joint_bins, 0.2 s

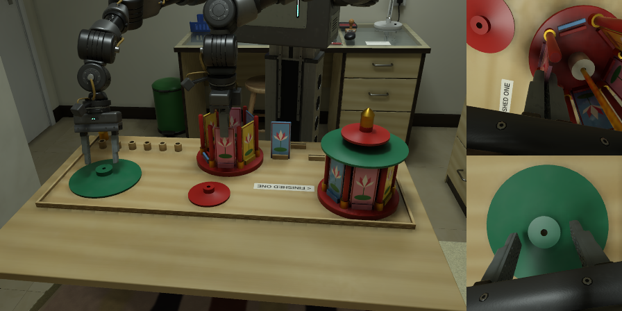R joints 88 18 -109 44 -55 11 -83, 754 -258 63, 32 14 -94, 42 -91 0, 62. L joints 105 -7 -126 63 -62 30 88, 611 32 125, 0 0 -100, -96 -27 0, 3. Torso joints 696. Base. Camera 1472 455 595, -79 -37 -49, -40 91 -4

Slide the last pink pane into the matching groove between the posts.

128 128 128 128 128 128 128 143 127 128 128 127 128 127 128 0 128 128 128 128
